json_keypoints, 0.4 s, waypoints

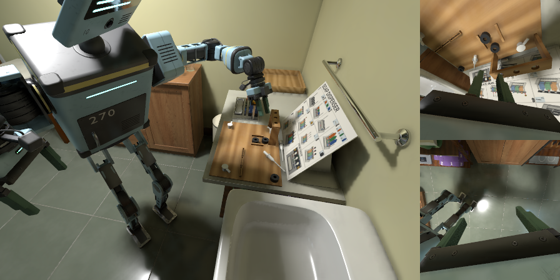R 363 -274 296, 10 12 -99, 75 -66 -1, 110. L 456 516 170, 48 -9 -87, 18 98 -1, 29. Base. Camera 823 -210 657, -54 54 -64, 72 70 -1
{"right": {"points": [351.0, -288.2, 414.5, 314.0, -230.8, 296.4, 411.9, -316.3, 295.7]}, "left": {"points": [398.4, 527.5, 274.6, 460.5, 540.2, 169.8, 451.5, 492.1, 170.1]}, "base": [0.0, 0.0, 0.000]}

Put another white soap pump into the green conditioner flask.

{"right": {"points": [351.7, -287.4, 414.3, 314.9, -230.1, 296.0, 412.1, -316.4, 295.4]}, "left": {"points": [441.6, 464.0, 236.2, 517.1, 471.3, 139.8, 504.9, 422.9, 139.6]}, "base": [-0.1, -0.1, 0.000]}
